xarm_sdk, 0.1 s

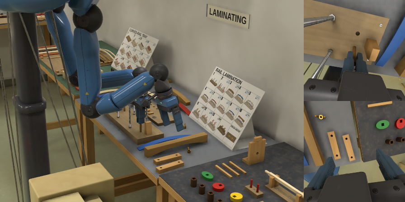R 339 -433 197, 21 -17 -96, -2 -98 17, 94. L 360 -113 89, 0 0 -100, 0 -100 0, 8. Base. Camera -542 -1822 935, 46 81 -36, 87 -49 1
right.set_servo_cartesian([338.5, -433.4, 197.2, 169.8, -12.0, 1.2])
right.set_gripper_position(850)
left.set_servo_cartesian([360.4, -113.1, 89.4, 180.0, -0.2, 0.1])
left.set_gripper_position(76)
base.move(0.0, 0.0, 0.0)

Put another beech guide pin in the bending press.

right.set_servo_cartesian([338.4, -433.5, 197.4, 169.8, -12.0, 1.2])
left.set_servo_cartesian([360.5, -113.2, 89.7, 180.0, -0.1, 0.1])
left.set_gripper_position(203)
